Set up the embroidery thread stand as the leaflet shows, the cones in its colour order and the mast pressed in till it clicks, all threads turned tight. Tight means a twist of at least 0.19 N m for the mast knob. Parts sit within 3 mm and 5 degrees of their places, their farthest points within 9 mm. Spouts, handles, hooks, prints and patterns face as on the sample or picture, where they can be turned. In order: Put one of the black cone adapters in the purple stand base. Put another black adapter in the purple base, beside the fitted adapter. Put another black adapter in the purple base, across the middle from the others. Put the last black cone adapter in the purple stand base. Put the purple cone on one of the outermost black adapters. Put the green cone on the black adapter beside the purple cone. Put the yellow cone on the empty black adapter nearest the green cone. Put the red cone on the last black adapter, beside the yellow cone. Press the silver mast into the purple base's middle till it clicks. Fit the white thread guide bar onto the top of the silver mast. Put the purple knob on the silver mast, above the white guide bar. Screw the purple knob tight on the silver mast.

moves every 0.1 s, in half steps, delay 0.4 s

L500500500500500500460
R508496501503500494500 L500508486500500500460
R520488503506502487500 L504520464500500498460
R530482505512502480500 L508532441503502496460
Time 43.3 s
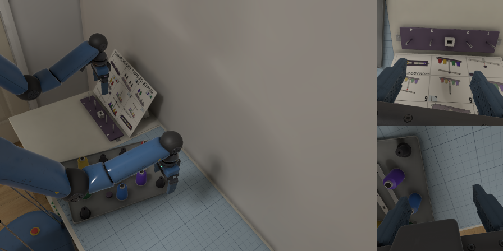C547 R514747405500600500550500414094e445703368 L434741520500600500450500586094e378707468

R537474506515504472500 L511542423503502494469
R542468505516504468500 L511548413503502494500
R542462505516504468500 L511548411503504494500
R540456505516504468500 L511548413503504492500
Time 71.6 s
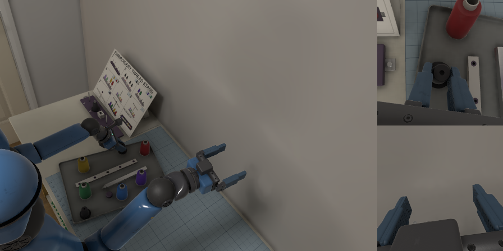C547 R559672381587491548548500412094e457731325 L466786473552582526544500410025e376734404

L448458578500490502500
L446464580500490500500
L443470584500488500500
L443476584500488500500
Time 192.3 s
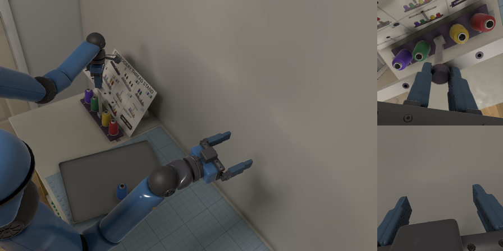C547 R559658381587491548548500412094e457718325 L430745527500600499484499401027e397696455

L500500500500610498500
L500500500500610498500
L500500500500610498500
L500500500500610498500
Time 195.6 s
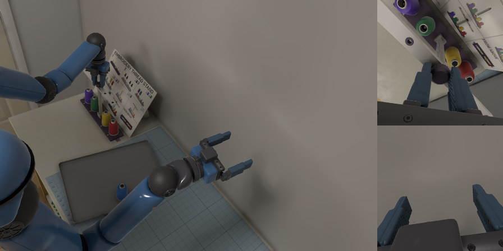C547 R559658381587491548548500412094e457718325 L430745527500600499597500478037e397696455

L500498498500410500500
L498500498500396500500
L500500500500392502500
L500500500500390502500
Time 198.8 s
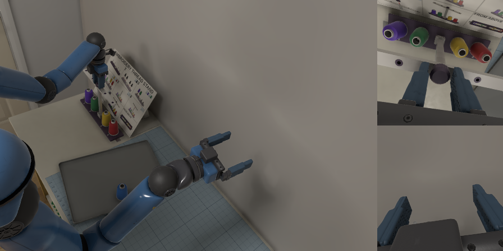C547 R559658381587491548548500412094e457718325 L430745527500600499575499434034e397696455

hold
hold
hold
L500500500500526500500
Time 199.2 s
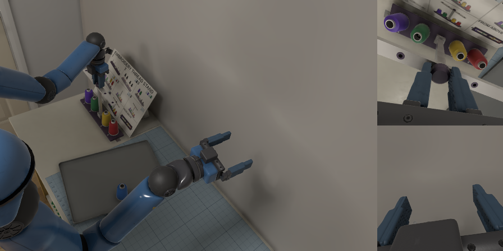C547 R559658381587491548548500412094e457718325 L430745527500600499580499440027e397696455

L500500500500554500500
L500500500500580500500
L500500500500594498500
L500500500500576498500
L500500500500552500500
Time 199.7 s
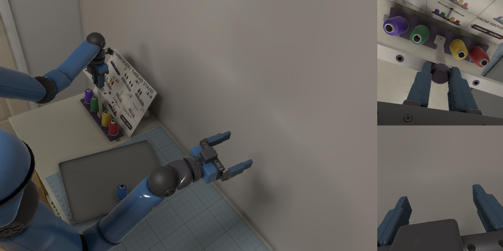C547 R559658381587491548548500412094e457718325 L430745527500600499571499429027e397696455

L500500500500540500500
L500500500500536498500
L500500500500536498500
L500500500500536500500
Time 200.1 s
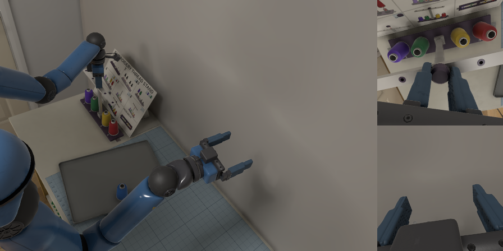C547 R559658381587491548548500412094e457718325 L430745527500600499520499402027e397696455

L500500500500536500500
L500500500500536500500
L500500500500536500500
L500500500500536498500
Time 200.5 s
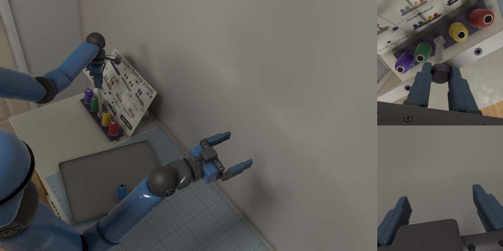C547 R559658381587491548548500412094e457718325 L430745527500600499492499400027e397696455

L500500500500536498500
L500500500500540500500
L500500500500566500500
L500500500500594498500
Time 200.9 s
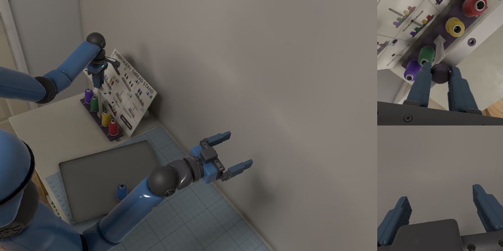C547 R559658381587491548548500412094e457718325 L430745527500600499462499408027e397696455

L500500500500608498500
L500500500500610498500
L500500500500610498500
L500500500500610498500
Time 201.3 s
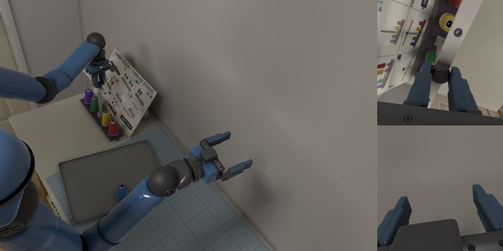C547 R559658381587491548548500412094e457718325 L430745527500600499429499430027e397696455

L500500500500610498500
L500500500500610498500
L500500500498610498500
L500500500498610498500
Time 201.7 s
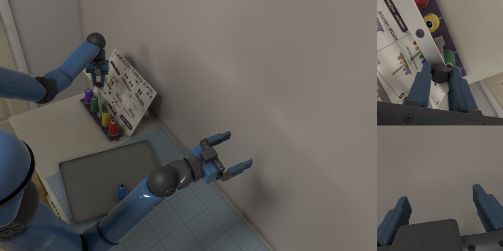C547 R559658381587491548548500412094e457718325 L430745527500600499400500505027e397696455

L500500500498610498500
L500500500498610498500
L500500500498610498500
L500500500498604498500
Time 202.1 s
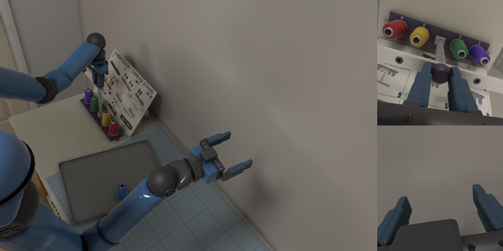C547 R559658381587491548548500412094e457718325 L430745527499600500445500584027e397696455

L500500500498578500500
L500500500498552500500
L500500500498540500500
L500500500498536500500
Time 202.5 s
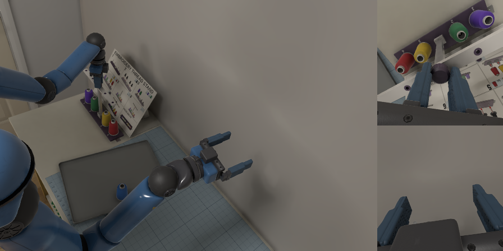C547 R559658381587491548548500412094e457718325 L430745527500600500523500597027e397696455

L500500500498536500500
L500500500498542500500
L500500500500566500500
L500500500500594500500
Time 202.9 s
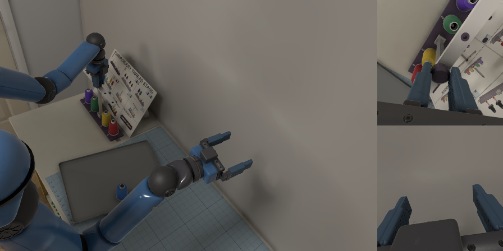C547 R559658381587491548548500412094e457718325 L430745527500600500555500584027e397696455

L500500500500606500500
L500500500500602500500
L500500500500572500500
L500500500500540500500
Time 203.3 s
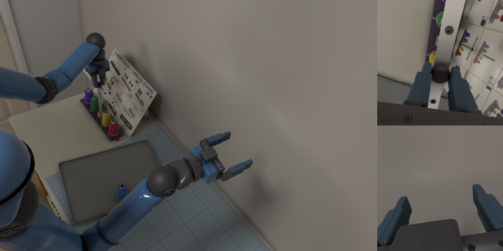C547 R559658381587491548548500412094e457718325 L430745527500600500588500547027e397696455

L500500500500524500500
L500500500500520500500
L500500500500518500500
L500500500500518500500
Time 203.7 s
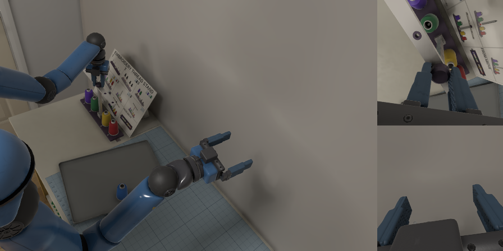C547 R559658381587491548548500412094e457718325 L430745527500600500600500493027e397696455

hold
hold
hold
L500500500500500500510
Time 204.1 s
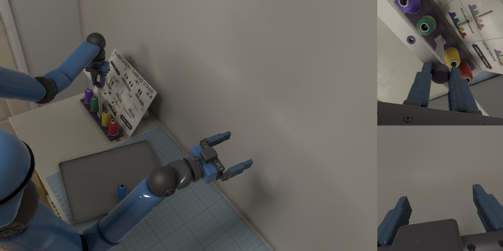C547 R559658381587491548548500412094e457718325 L430745527500600500598500479027e397696455

L500500500500500500507
hold
hold
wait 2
L500500500500488500500
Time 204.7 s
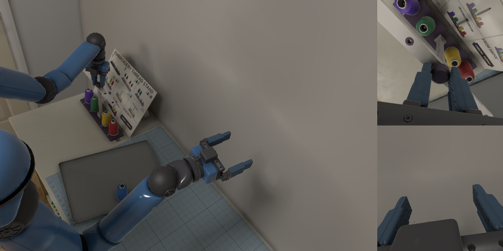C547 R559658381587491548548500412094e457718325 L430745527500600500597500477028e397696455

L498500500500464500500
L498498500500436500500
L500498500500410500500
L500498500500396500500
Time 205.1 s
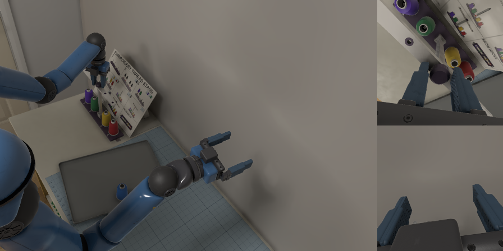C547 R559658381587491548548500412094e457718325 L430745527500600500598500481034e397696455

L500500498500392500500
L500500498500390500500
L500500500500390500500
L500498500500390502500
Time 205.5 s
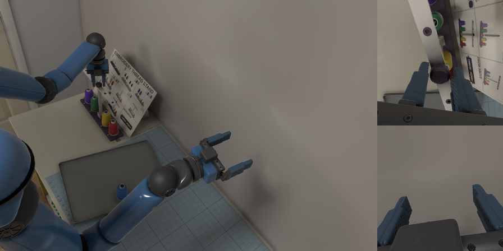C547 R559658381587491548548500412094e457718325 L430745527500600500591500542034e397696455

L500498500500390502500
L500498500500392500500
L498500500500392500500
L498500500500390500500
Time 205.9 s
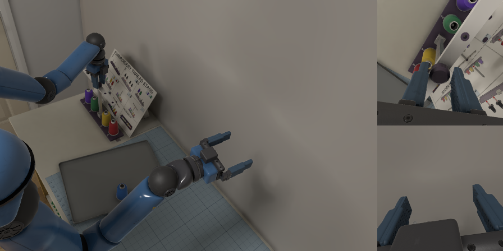C547 R559658381587491548548500412094e457718325 L430745527500600500540500592034e397696455

L500500500500390500500
L500498500500390500500
L500498500500390500500
L500498500500392500500
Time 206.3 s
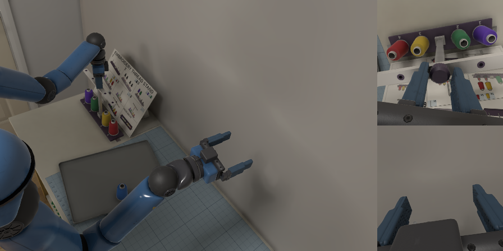C547 R559658381587491548548500412094e457718325 L430745527500600500459500591034e397696455

L500500500500392500500
L500500500500390500500
L500498498498390500500
L500498498498390500500
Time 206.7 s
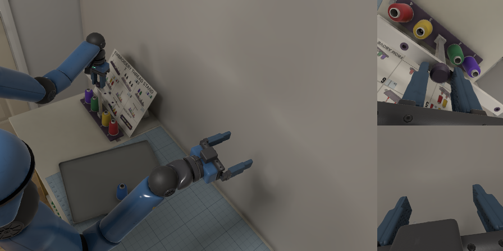C547 R559658381587491548548500412094e457718325 L430745527500600500405500532034e397696455

L498500500500390502500
L498500500500392502500
L500498500500392500500
L500498500500390500500
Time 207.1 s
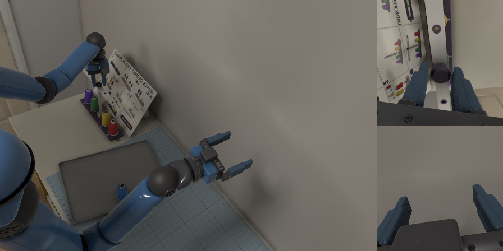C547 R559658381587491548548500412094e457718325 L430745527500600499418500443034e397696455

L500500500500390502500
L500500500500392502500
L500500500502392500500
L500500500502402500500
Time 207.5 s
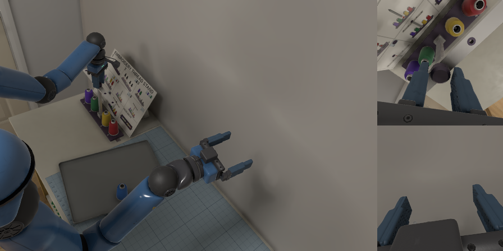C547 R559658381587491548548500412094e457718325 L430744527500600499477499403034e397696455

L500500498500422500500
L500498498500448500485
L498498500500474500500
L500498500500490500500
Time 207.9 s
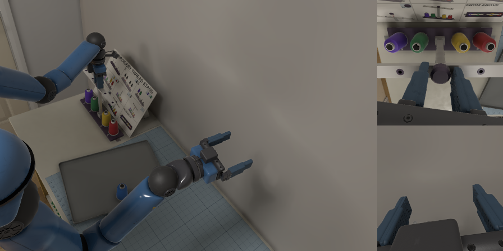C547 R559658381587491548548500412094e457718325 L430745527500600500561500421034e397696455

L500500500
L500500500
hold
hold
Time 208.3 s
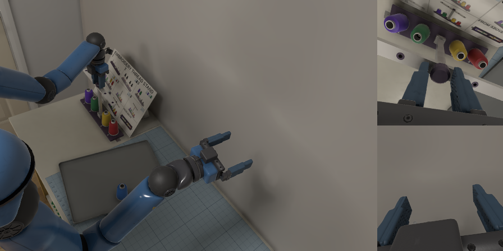C547 R559658381587491548548500412094e457718325 L430745527500600499579500439034e397696455

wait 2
L500500500500524500500
L500500500500554500500
L500500500500580500500
L500500500500598500500
L500500500500608500500
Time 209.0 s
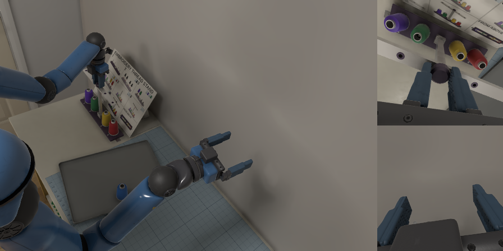C547 R559658381587491548548500412094e457718325 L430745527500600499579499439027e397696455

L500500500500610498500
L500500500500610498500
L500500500500610498500
L500500500500610500500
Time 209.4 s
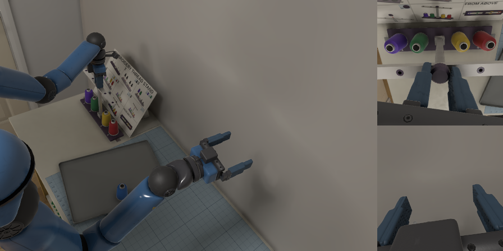C547 R559658381587491548548500412094e457718325 L430745527500600499525499403027e397696455

L498500500500606500500
L500500500500582500500
L500500500500488500500
hold
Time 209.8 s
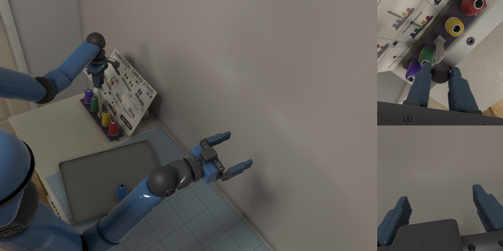C547 R559658381587491548548500412094e457718325 L430745527500600500455500411028e397696455

hold
hold
L500500500500496500500
L500500500500496500490
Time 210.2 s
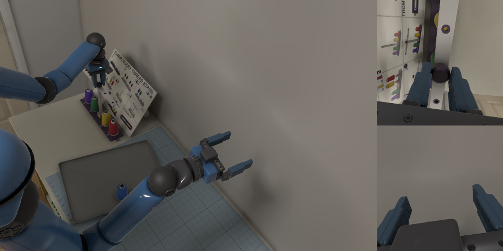C547 R559658381587491548548500412094e457718325 L430745527500600500426500432028e397696455

L500500500500504500500
L500500500500512500500
L500500500500518500500
L500500500500522500500
L500500500500522500500
L500500500500522500500
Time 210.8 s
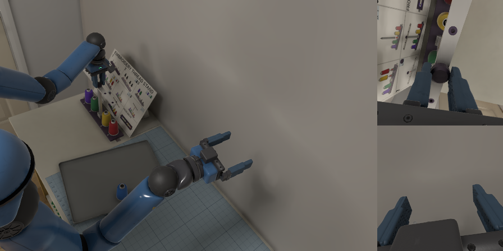C547 R559658381587491548548500412094e457718325 L430745527500600500426500433027e397696455

hold
L500500500500508500500
hold
hold
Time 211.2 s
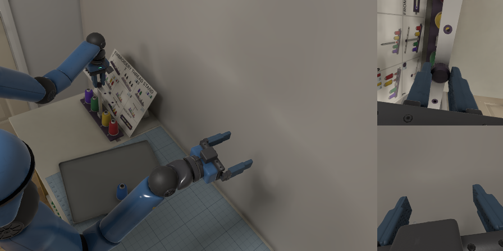C547 R559658381587491548548500412094e457718325 L430745527500600500419500441027e397696455

L500500500500504500510
L500500500500504500507
hold
hold
hold
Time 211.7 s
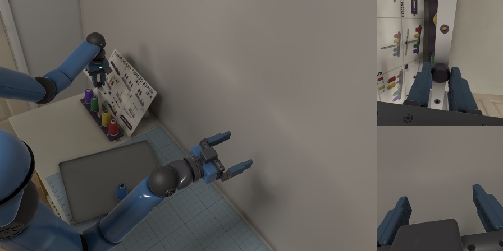C547 R559658381587491548548500412094e457718325 L430745527500600500416500446027e397696455

hold
hold
hold
L500498500500500500505
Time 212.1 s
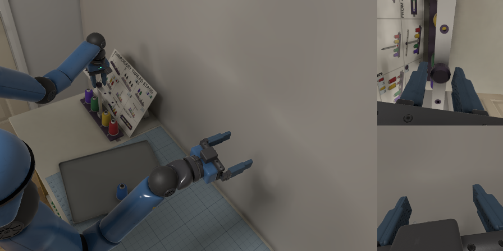C547 R559658381587491548548500412094e457718325 L430745527500600500415500447034e397696455

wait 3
L497492495
L494472489502500498500
L488460474509500495500
L476462449515500493500
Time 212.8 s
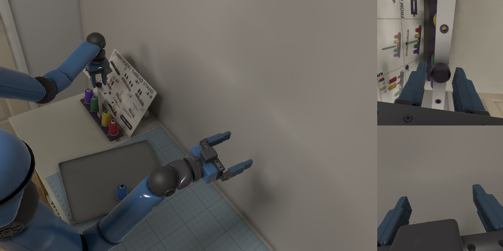C547 R559658381587491548548500412094e457718325 L430745527500600500415500447039e397696455

L467470430520500491540
L463472423524500490540
L464476427522500490540
L472482440515500493540
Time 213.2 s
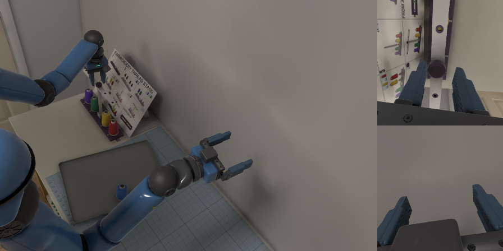C547 R559658381587492548548500412094e457718325 L429739523502600504415504447039e393702448

L482490460509500495540
L493496483502500498540
L498500498500500500530
hold
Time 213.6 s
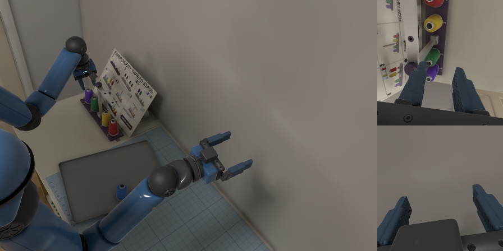C547 R559658381587491548548500412094e457718325 L422733509509598519416518449039e386712433

hold
hold
hold
hold
